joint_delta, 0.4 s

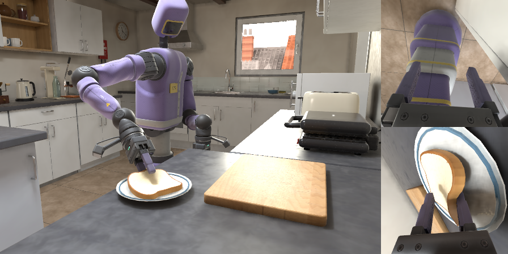R joints -66 66 42 98 34 -22 -37, 271 -507 465, 66 -35 -67, -59 31 -74, 30. L joints 10 0 -50 96 6 -101 51, 225 -31 341, 0 0 -100, 0 -100 0, 68. Torso joints 433. Camera 650 -1074 708, -41 89 -18, 91 42 0

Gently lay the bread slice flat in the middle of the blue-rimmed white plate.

R487450538547572456402500 L500500500501500500500500
